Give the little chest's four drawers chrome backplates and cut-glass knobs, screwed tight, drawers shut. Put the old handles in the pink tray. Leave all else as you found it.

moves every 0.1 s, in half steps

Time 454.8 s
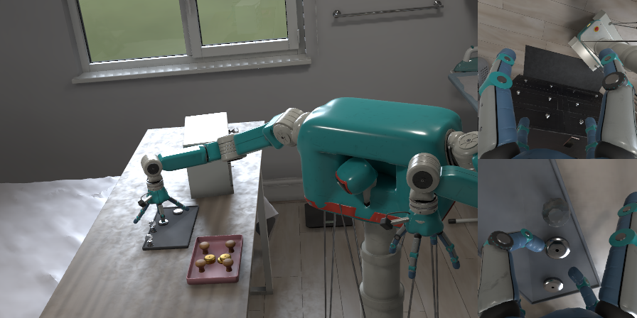C524 R404761711500600500472500596047t500470611i595500610m500530611r404500608e477705728 L587700530502600500418501557126t500573623i573500623m500427623r427500623e656669518

R504524501
R503518501
R503514501
R503508501
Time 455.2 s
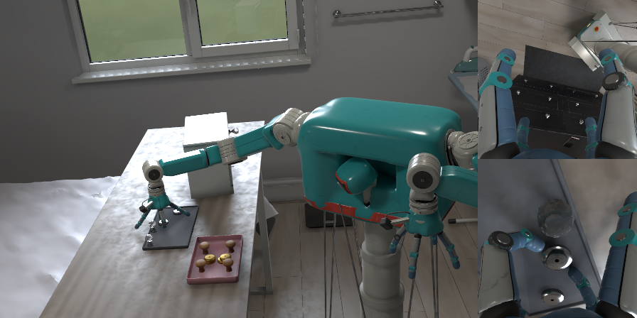C524 R405766711500600500472500596047t500470611i595500610m500530611r404500608e477707727 L587700530502600500418501557126t500573623i573500623m500427623r427500623e656669518

R503504501
R504504501
Rt500500501m500501501
Rt500499501
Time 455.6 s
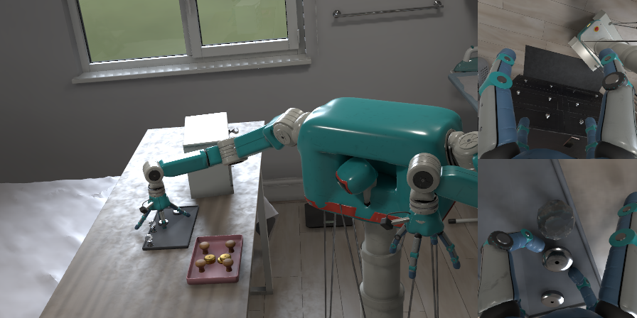C524 R404767711500600500472500596047t500470610i595500610m500530610r404500608e477707727 L587700530502600500418501557126t500573623i573500623m500427623r427500623e656668518

Rm500500502
Rt500502501m500496501
Rt500510501m500489501
Rm500489501
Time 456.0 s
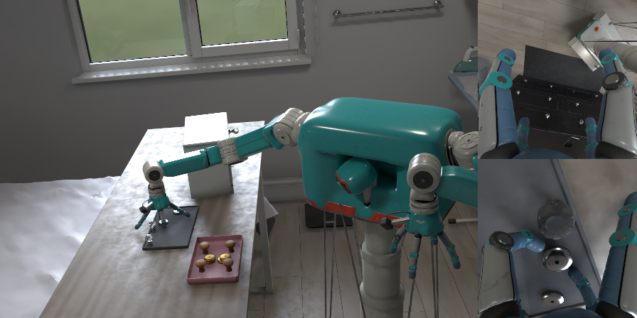C524 R404766711500600500472500596043t500472611i595500610m500529611r404500608e477707727 L587700530502600500418501557126t500573623i573500623m500427623r427500623e656669518

Rt500511500m500488500
Rt500503498i501500499m500494497r501500501
Rt500507495i498500501m500488492r504500503
Rt500511491i495500504m500482486r506500505
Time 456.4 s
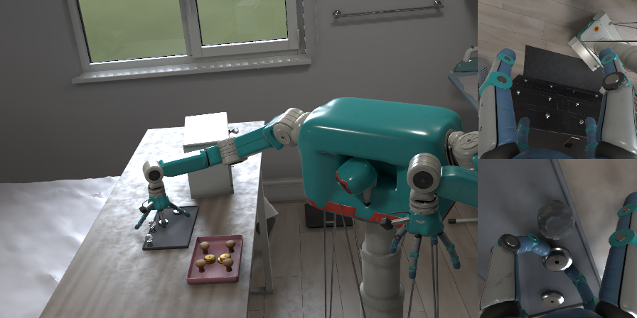C524 R404767710500600500472500596031t500478611i594500611m500522610r405500609e477707727 L587700530502600500418501557126t500573623i573500623m500427623r427500623e656669518

R505500503t500511493i494500505m500483489r506500505
R505496503t500513493i495500503m500482489r505500504
R503490503i497500502r505500504
R503482501r505500504
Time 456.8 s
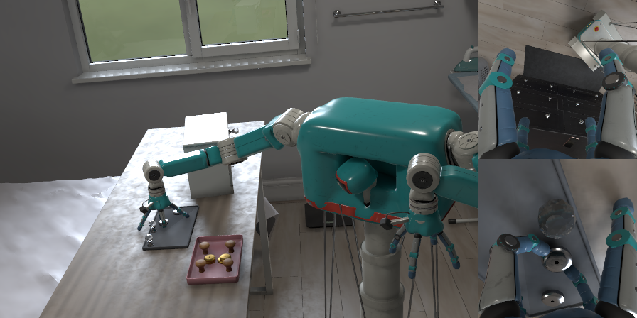C524 R405766711501600500472500596031t500479611i586500617m500523610r409500613e477706727 L587700530502600500418501557126t500573623i573500623m500427623r427500623e656669518

R503470501i495500503r505500504
R503460501r506500504
R505450503r504500502
R504444501i497500502
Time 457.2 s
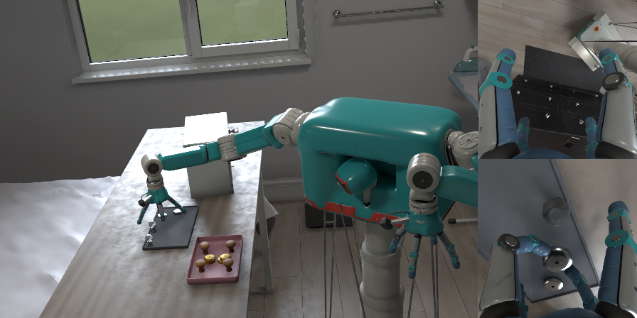C524 R405758711500600500472500596031t500479611i582500619m500523610r416500618e477704729 L587700530502600500418502557126t500573623i573500623m500427623r427500623e656669518

R503450501i497500501r502500501
R503464501r505500503
R504482501
Ri497500501
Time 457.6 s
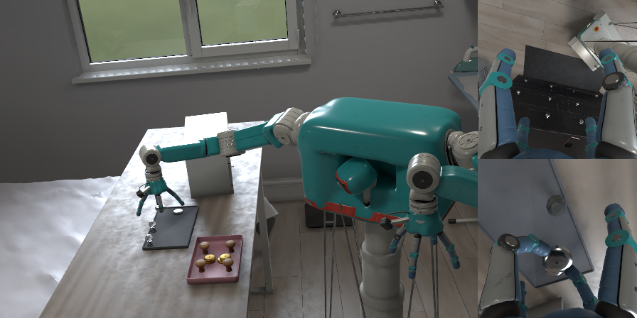C524 R405751711500600500472500596031t500479611i579500620m500523610r419500620e476701731 L587700530502600500418501557126t500573623i573500623m500427623r427500623e656668518

hold
hold
R515488506499504504500
R531476511499510509500
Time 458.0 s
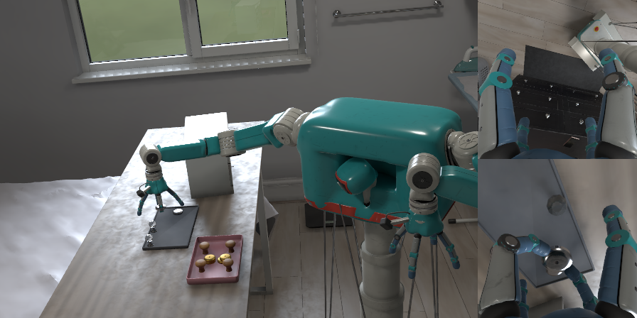C524 R405750711499600500474500596031t500479611i576500621m500523610r421500621e478701732 L587700530502600500418502557126t500573623i573500623m500427623r427500623e656669518

R555462520494518515500
R574448527492524520500
R591436534487530523500
R600428537483532526500
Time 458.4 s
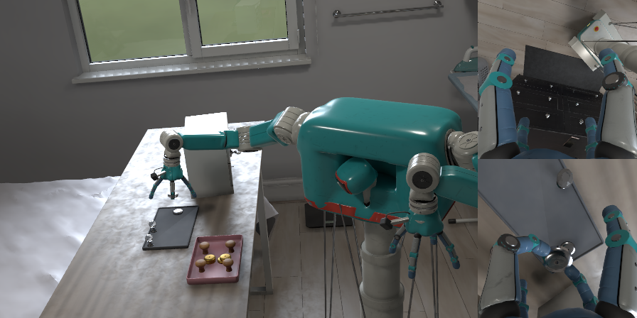C524 R419739716484599496490503599031t500479611i576500621m500523610r421500621e496704744 L587700530502600500418502557126t500573623i573500623m500427623r427500623e656669518

R607428539481534527500e612522533
R607430539478532528500
R606432541473532528500
R607436543469532529500
